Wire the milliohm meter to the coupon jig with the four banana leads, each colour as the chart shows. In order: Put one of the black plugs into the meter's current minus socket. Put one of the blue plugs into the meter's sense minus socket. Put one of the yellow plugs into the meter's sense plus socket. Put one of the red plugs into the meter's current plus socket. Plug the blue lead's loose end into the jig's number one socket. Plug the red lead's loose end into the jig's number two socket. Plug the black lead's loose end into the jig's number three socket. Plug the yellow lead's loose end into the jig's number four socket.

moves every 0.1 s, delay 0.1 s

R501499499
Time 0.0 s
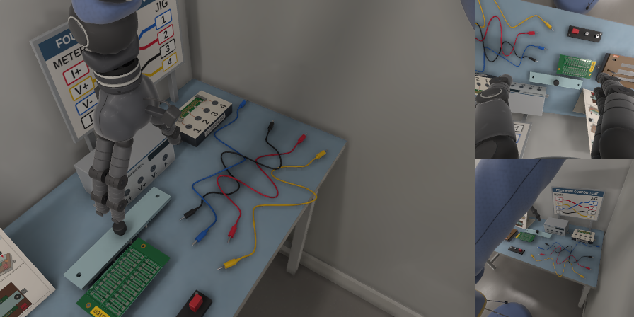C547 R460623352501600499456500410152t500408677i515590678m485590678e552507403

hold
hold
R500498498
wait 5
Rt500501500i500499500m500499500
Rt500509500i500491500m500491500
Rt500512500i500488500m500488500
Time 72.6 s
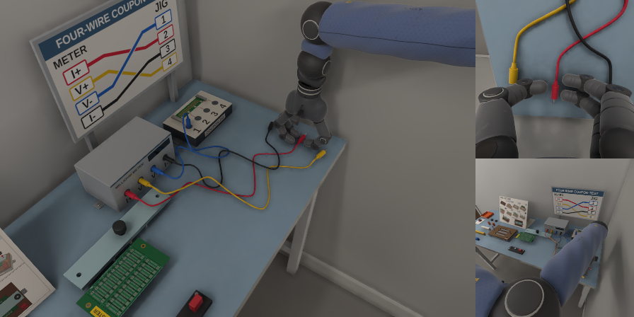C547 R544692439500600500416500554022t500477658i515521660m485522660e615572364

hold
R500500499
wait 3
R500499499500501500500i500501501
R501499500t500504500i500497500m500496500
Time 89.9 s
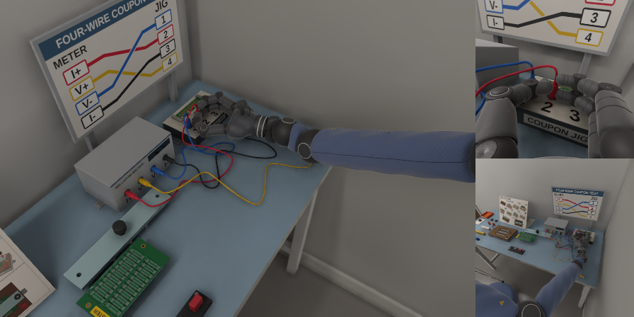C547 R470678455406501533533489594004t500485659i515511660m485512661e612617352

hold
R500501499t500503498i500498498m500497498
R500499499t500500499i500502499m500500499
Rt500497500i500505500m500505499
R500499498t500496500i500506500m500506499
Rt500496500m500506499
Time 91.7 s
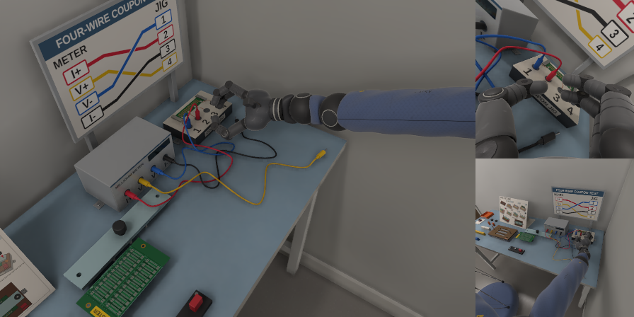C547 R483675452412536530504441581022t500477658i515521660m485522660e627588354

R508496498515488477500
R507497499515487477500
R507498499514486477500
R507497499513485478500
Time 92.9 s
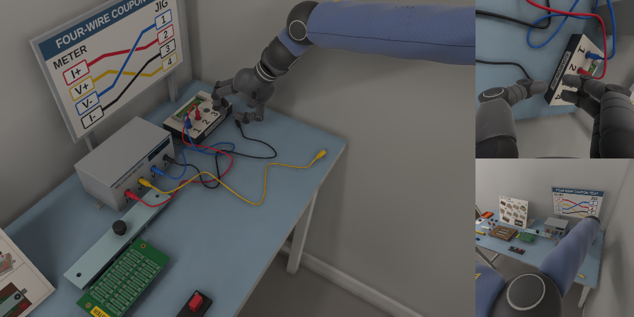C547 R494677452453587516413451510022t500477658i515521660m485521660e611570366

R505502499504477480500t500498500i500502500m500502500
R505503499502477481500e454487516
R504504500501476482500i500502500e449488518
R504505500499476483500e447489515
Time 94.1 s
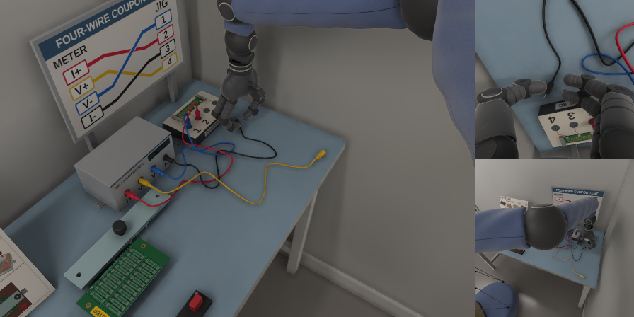C547 R501685452500600500421500439026t500475659i515523660m485523660e572560378

hold
hold
R500504499
R501510499
R502514499
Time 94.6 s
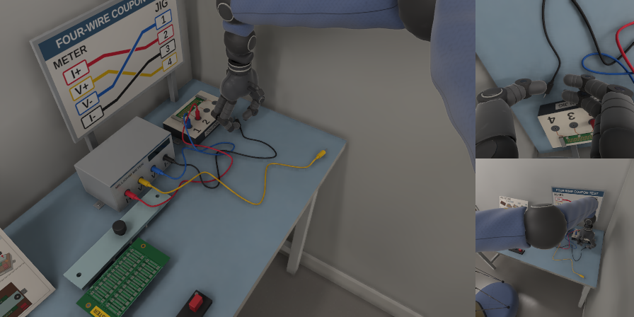C547 R501685452500600500421500439026t500475659i515523660m485523660e572561378

R501513499
R502509501500499500500
R503505503500497500500
R505501505501496500500
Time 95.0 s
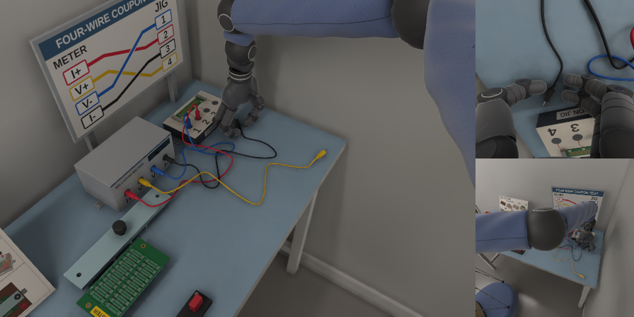C547 R501692453500600500421500438026t500475659i515523660m485523660e570564378

R505499506501495500500
R506498507500495500500
R505498506500495500500
R503498504500496500500
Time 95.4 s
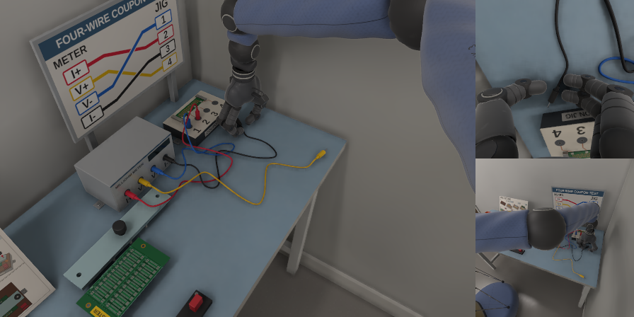C547 R504692456500600500426500433026t500475659i515523660m485523660e569565378

R500498502500497500500t500501500
R498499499t500503499i500498499m500499499
R497500498t500502500i500498500m500498500
R498500497t500502499i500498499
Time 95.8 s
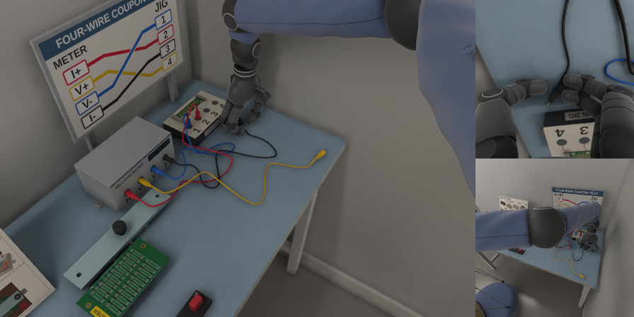C547 R504693458500600499429499430024t500476658i515523660m485523660e568565378

R499499498t500504498i500497499m500497499
Rt500505498i500497499m500497499
Rt500499501i500501501m500500501
hold
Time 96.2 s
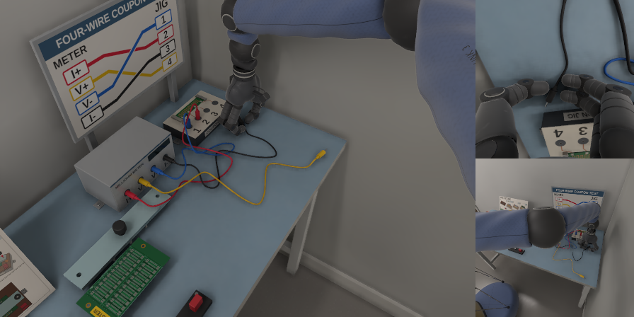C547 R504693457500600499429500430017t500480657i515520659m485520659e568565378

Rm500502502
Rm500502502
Rt500499501m500503502
hold
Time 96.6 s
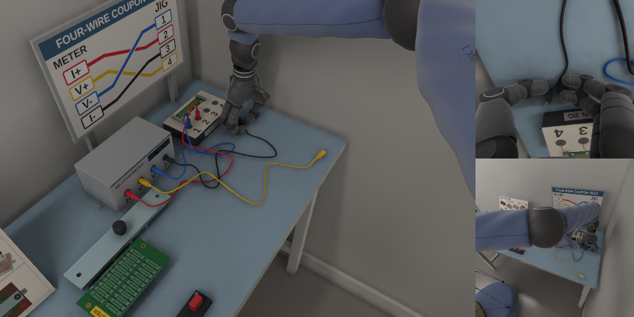C547 R504693457500600500429500430020t500478658i515521660m485520660e568565378

Ri500502502
hold
R499499500501502500500i500502501m500503501
R497499501501504500500t500499500m500503501
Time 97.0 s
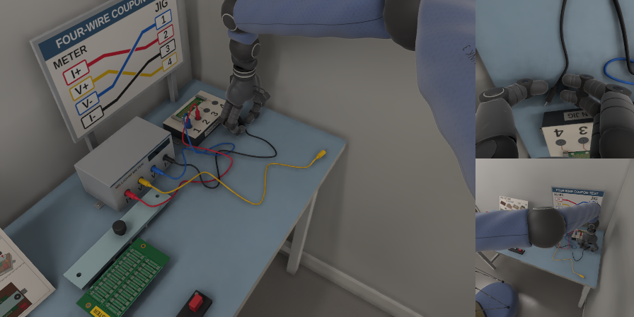C547 R504693458500600500429500430021t500477659i515521660m485521660e568565378

R497499502500505500500
R497499502500504500500t500505500i500495500m500496500
R498499501m500495500
Rt500505500i500495500m500495500
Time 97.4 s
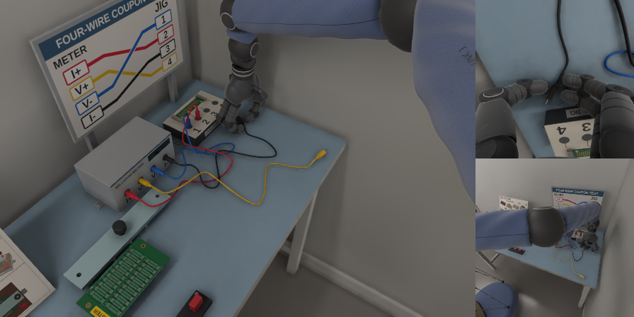C547 R503693459500600500425500434022t500477659i515521660m485522660e566566378

Rt500503500i500495500m500495500
Rt500503500i500495500m500495500
Rt500503500
Rt500499500i500499500m500499500
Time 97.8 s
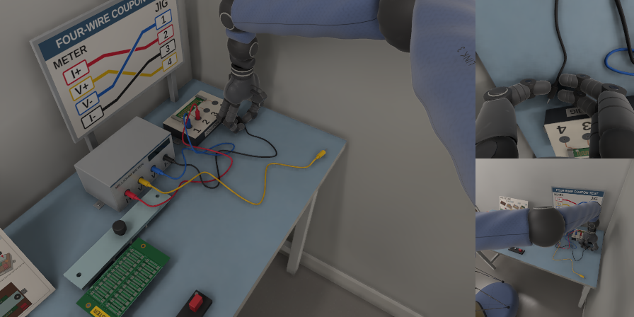C547 R503693459500600500425500434010t500483659i515515660m485516660e566566378

Rt500502498i500498499m500498499
Rt500504497i500496498m500496498
Rt500505497i500495498
R500497499
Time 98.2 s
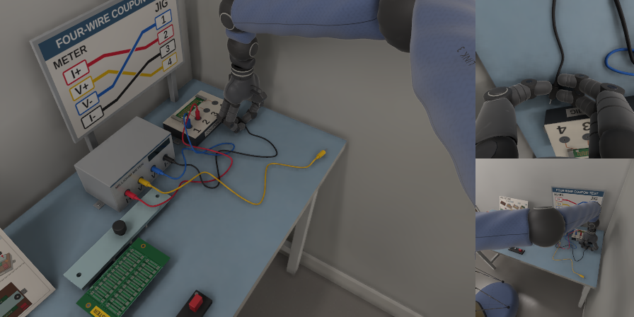C547 R503693459500600500425500434006t500485657i515513659m485513659e566566378

R500493499m500496499
R500487498500502501500t500504499
R500482498501507503500
R499481498502512507500
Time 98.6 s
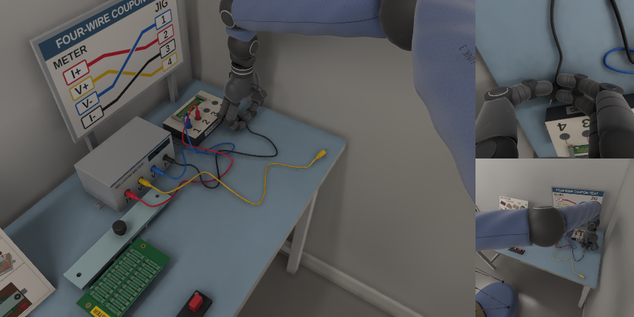C547 R502690459499600500423499436005t500485657i515512660m485513660e569564378

R498482498502518512500e535501494
R497484498502523515500i500496498m500496498e542504492
R496486498501525517500t500504498
R495488498500525518500
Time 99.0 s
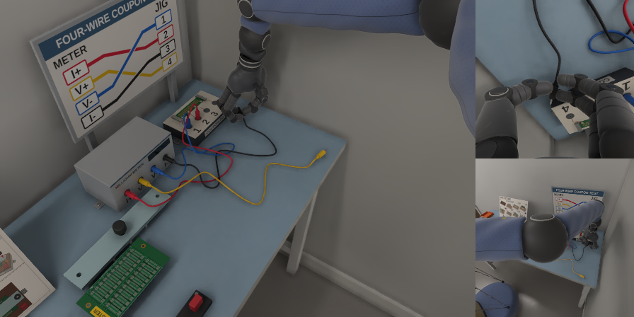C547 R501683459482598506409486460005t500485658i515513660m485513660e587564375

R494488498499525519500
R494489498497524519500
R494490498495524520500
R494491499494523520500
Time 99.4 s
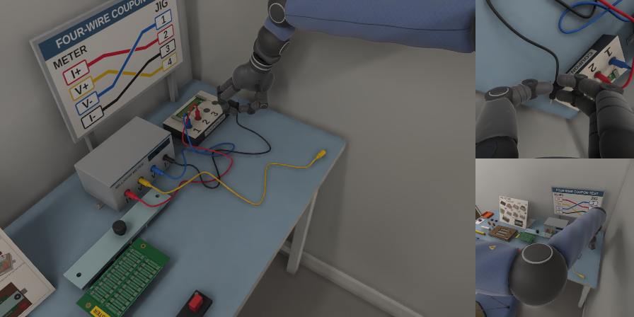C547 R498678459461591513408461495005t500485658i515512660m485513660e605570368

R494492499494522521500
R493492498492521522500
R493493498491520522500e523513487
R493493499490520522500
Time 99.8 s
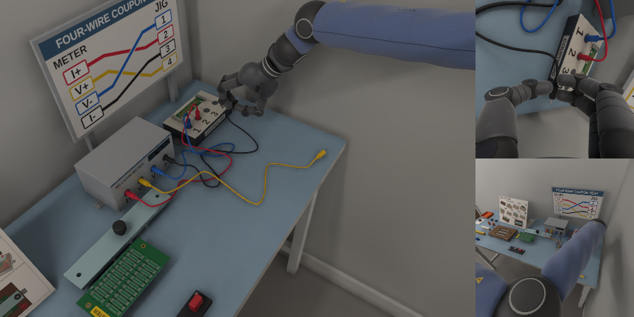C547 R495675459442579520427438529005t500485658i515512660m485513660e617575362

R493493499489519522500
R493494499488517523500
R492495499487516524500
R492495500486515523500
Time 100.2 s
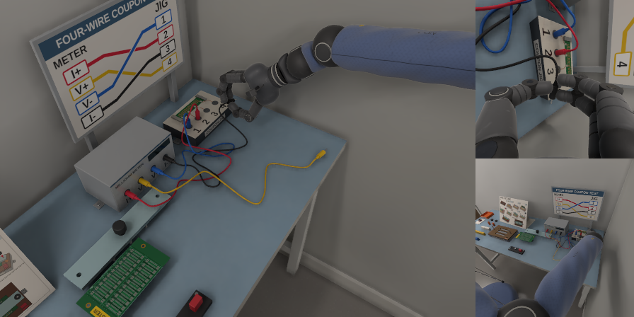C547 R491672459426562526460428556005t500485658i515512660m485513660e624581357

R491496499485514524500
R490496500484513524500
R490497500484511524500e496526496
R489497500483509524500e493528497
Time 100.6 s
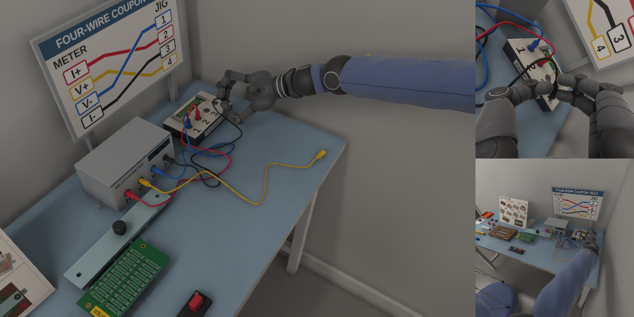C547 R487670460414541530496437577005t500485658i515512660m485513660e626589354

R488497500483508525500e490534496
R487498501483507524500e486537496
R487499502483505523500
R487500503484504522500
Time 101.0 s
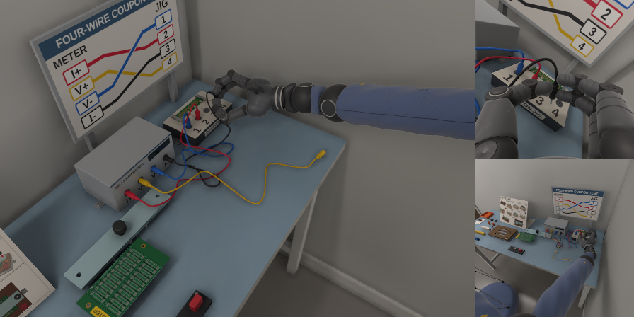C547 R482669461407521532521459589005t500485658i515512660m485513660e623599353

R488502503487503518500
R489502502490502514500
R491501502494501509500
R493501502497500505500
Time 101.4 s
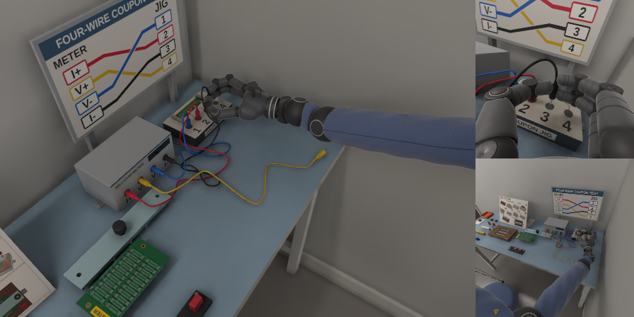C547 R478669463406503533532485594005t500485657i515512660m485513660e617613351

hold
hold
hold
hold
hold
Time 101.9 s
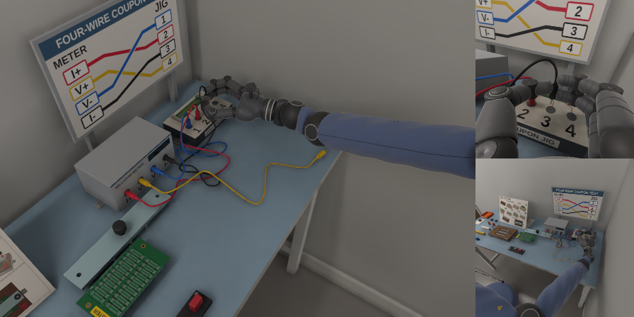C547 R476670464405500532532489594005t500485657i515512660m485513660e614616351

R501501499501501499500
R502503499
R502504499501500499500
R500504499501500499500
R498503499501500499500
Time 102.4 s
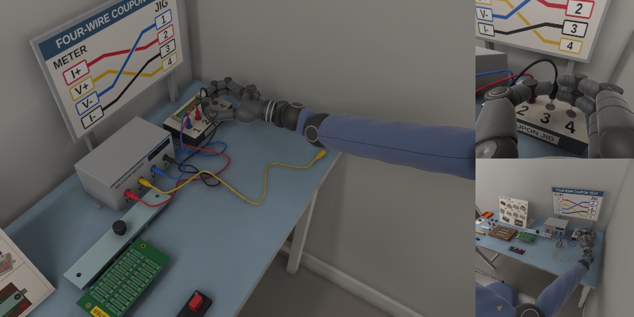C547 R476672464406501533533488594005t500485657i515512660m485513660e613617351

R497503500
R498503500
R500503499
R500502498
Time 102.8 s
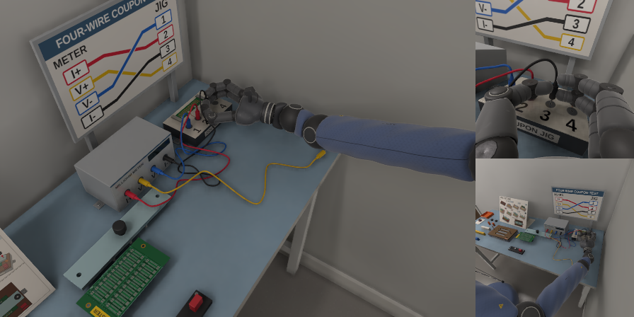C547 R476674464406501533533487594005t500485658i515512660m485513660e612618351

R500502498t500504499
Rt500503499i500497499m500497498
hold
hold
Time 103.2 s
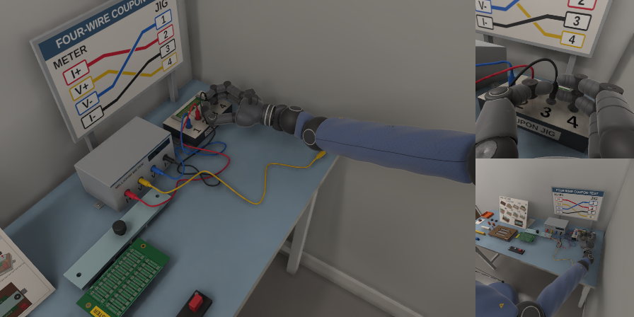C547 R476675464406501533533487594005t500485658i515512660m485513660e612619351

hold
hold
Rt500506497i500494497m500494497
R500499498t500510494i500491495m500491495
R500500498t500511494i500490495m500489495
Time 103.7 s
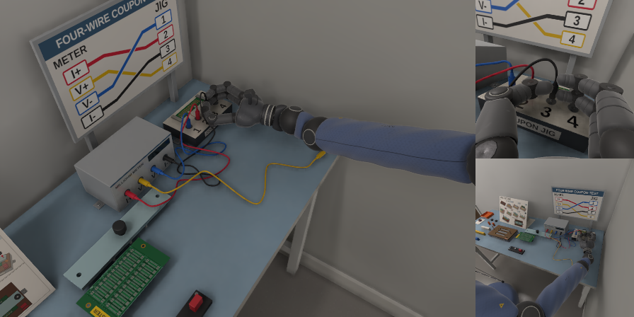C547 R476675464406501533533487594004t500486658i515512660m485513660e612619351

R500501499t500511494i500490495
R500502499e493503502
R500503498t500511494i500490495
R500504499t500513492i500489494m500488493
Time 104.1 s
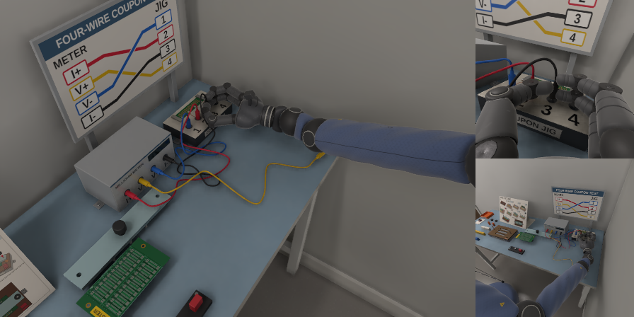C547 R476677464406501533533487594003t500486658i515511660m485512660e611619351

R500505499t500515491i500487493m500486492
R500504499t500516490i500486492m500485491
R501504499
Rt500516490
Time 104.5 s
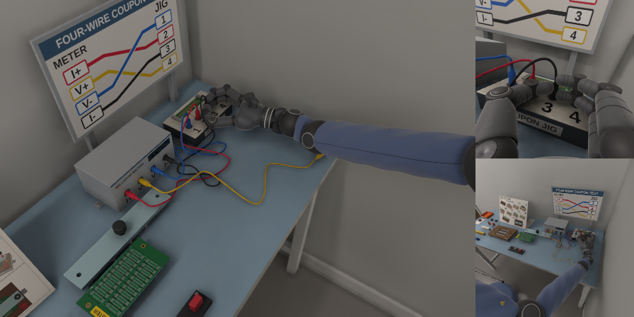C547 R476678464406501533532487594002t500487658i515511660m485512660e610620351

Ri500486492
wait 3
R501502499t500514491i500488493m500487492
R501500499t500507496i500495497m500494496
R501499499t500497500i500504500m500503499
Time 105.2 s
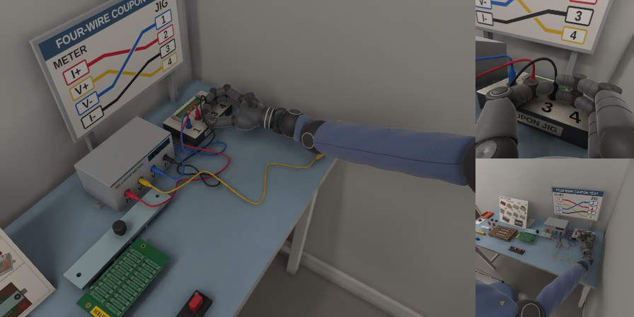C547 R476678464406501533533487594002t500486658i515511660m485512660e610620351

Rt500494501i500507500m500506500
R501498498t500494501i500507500m500507500
R502497498t500495501
R507495497t500495500i500505500m500509500
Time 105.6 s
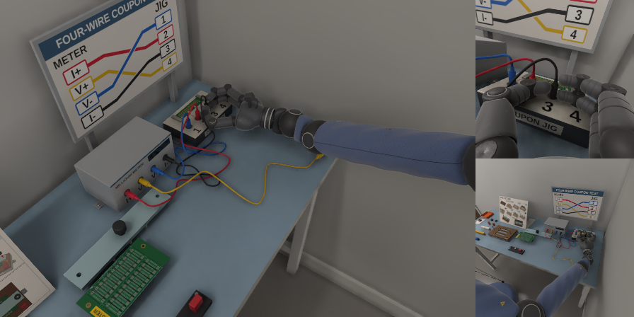C547 R476678464406501533532487594013t500481658i515518660m485516659e611619351

R513494495m500509500
R525491489501500497500t500498500m500505500
R535489483502499493500m500500501
R541489480505499485500m500497500
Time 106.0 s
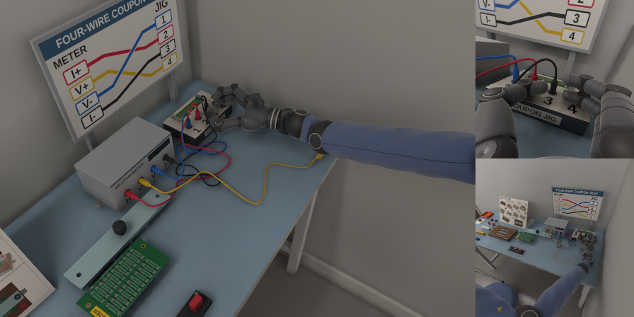C547 R484676461406504533533485593023t500477658i515521660m485524660e621612348

R541492477507497477500
R539493478507496473500
R537495480507494471500
R535497480507492470500
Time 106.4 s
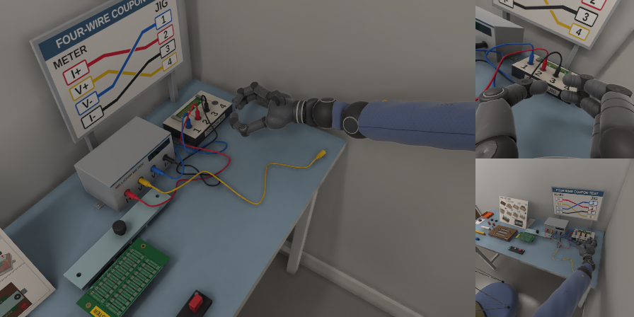C547 R499675453409527532524470592022t500477659i515522660m485522660e635594346

R533497481506491470500
R531498482505490471500
R530497482504489471500
R529498482503487471500
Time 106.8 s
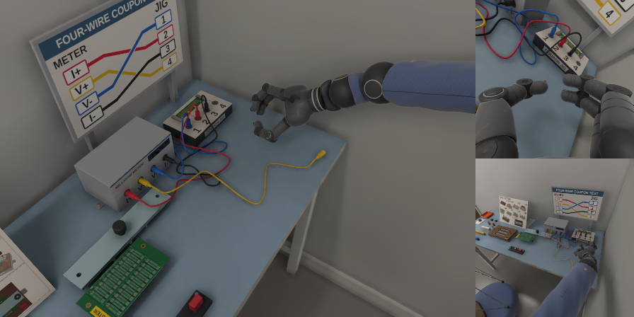C547 R515676444427563526494455589022t500477659i515522660m485522660e644575343

R529498483502486471500
R529499483500486472500
R529500482499485472500
R529502481498484472500
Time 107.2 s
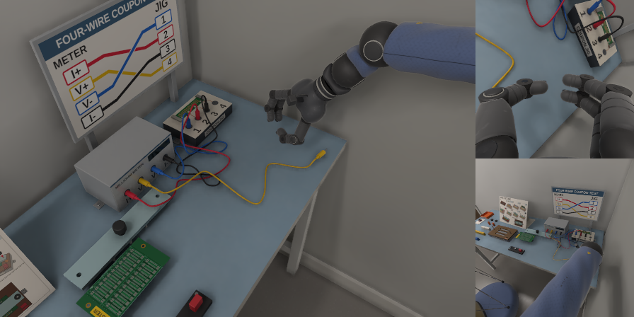C547 R527677438449584518464460584022t500477659i515522660m485522660e643572345

R530503481497484473500
R533504480496484474500
R533506479495485476500e476504517
R529507482495488481500e481503513
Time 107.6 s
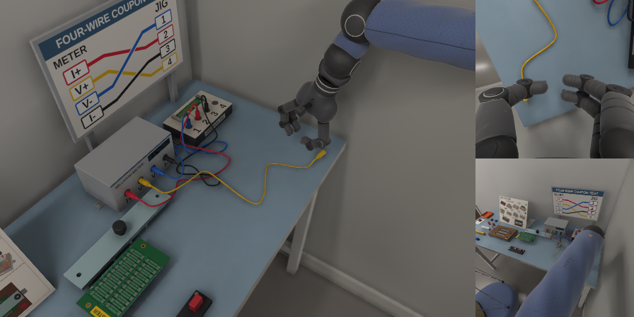C547 R544680428484599506432485571022t500477659i515522660m485522660e635573352

R523508485496491487500e487503509
R515508490497495492500
R508506494
R503503497
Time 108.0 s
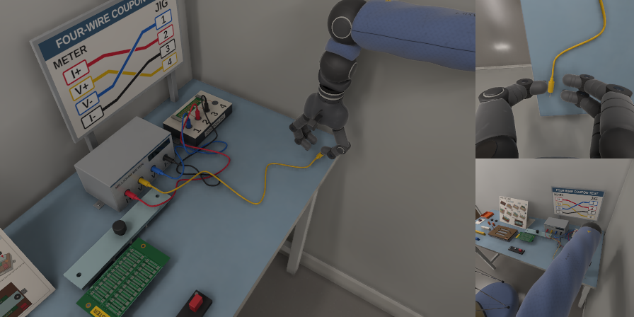C547 R553683423499600500423499564022t500477659i515522660m485522660e632573353

hold
hold
hold
hold
R501502501500501500500
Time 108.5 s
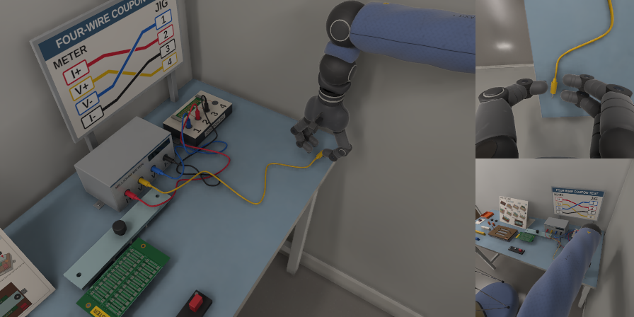C547 R554685423500600500423500564022t500477659i515522660m485522660e632574353

R503506502500503500500
R503511502500503500500
R503512501501502500500
R502511500
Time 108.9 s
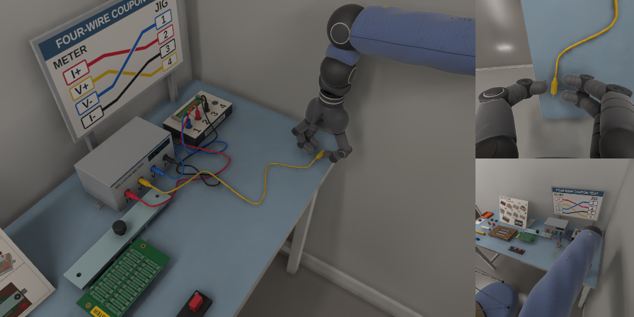C547 R555689424500600499425500566022t500477659i515522660m485522660e631575353

R500508499500501500500
R499506499
R499503498
R500500498
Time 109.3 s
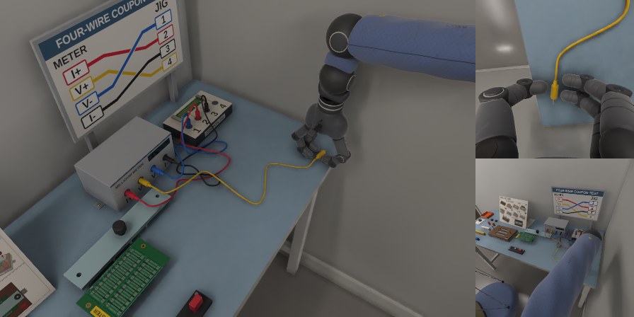C547 R555693424500600499426500567022t500477658i515522660m485521660e631576354

hold
Ri500500501m500500501
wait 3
R501499499500499500500t500504500i500496500m500496500
Rt500505500i500495500m500495500
